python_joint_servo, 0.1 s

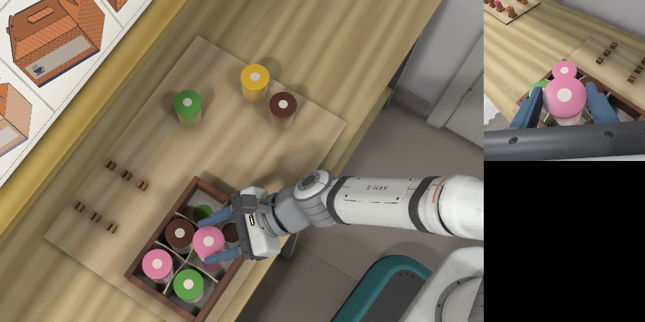R joints -13 7 133 -76 -30 -130, 520 215 190, 52 61 -59, 76 -65 0, 53. Torso joints 422. Base. Camera 313 392 1334, 21 -27 -94, -79 -62 0
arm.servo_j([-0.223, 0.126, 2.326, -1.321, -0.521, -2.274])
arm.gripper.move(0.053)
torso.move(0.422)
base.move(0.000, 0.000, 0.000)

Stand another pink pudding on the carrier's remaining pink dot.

arm.gripper.move(0.045)
